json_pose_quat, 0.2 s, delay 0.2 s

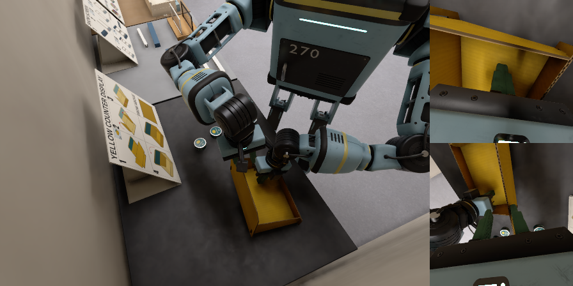R 493 -90 979, -10 13 -99, 63 -76 -16, 35. L 438 -40 796, 18 -20 -96, -62 74 -27, 0. Base. Camera 819 4 1551, -50 -29 -82, -44 90 -4
{"right": {"position": [0.493, -0.090, 0.979], "rotation": [0.078, -0.937, -0.341, 0.026], "gripper": 0.035}, "left": {"position": [0.438, -0.040, 0.796], "rotation": [0.049, -0.338, 0.931, -0.125], "gripper": 0.000}, "base": [0.000, 0.000, 0.000]}

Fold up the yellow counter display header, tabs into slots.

{"right": {"position": [0.494, -0.103, 1.007], "rotation": [0.084, -0.936, -0.340, 0.028], "gripper": 0.039}, "left": {"position": [0.440, -0.036, 0.802], "rotation": [0.044, -0.339, 0.931, -0.125], "gripper": 0.015}}
